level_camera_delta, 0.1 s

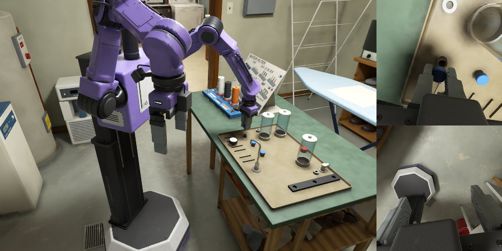R -42 320 487, 0 100 0, -40 0 -92, 94. L 293 665 1104, 1 100 0, 47 0 -88, 22. Base. Camera 736, 0 51 86, 100 1 0

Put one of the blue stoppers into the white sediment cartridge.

R500500500 L492459548500500501478 B500500500
